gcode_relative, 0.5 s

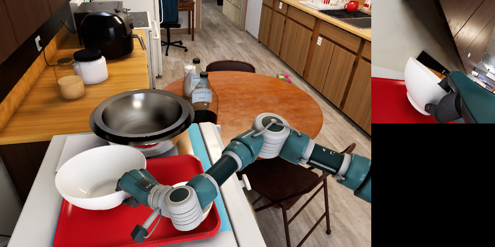R 735 -317 1098, 39 -45 -80, 53 -60 60, 0, tips 17 34 125, 20 48 124, 4 48 123, -13 47 121, -27 56 108. Camera 643 239 1677, -11 -83 -55, -99 14 -1

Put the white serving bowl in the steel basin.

G91 G1 X-9.7 Y-27.2 Z92.4 A-0.4 B-0.3 C0.1 S0.0
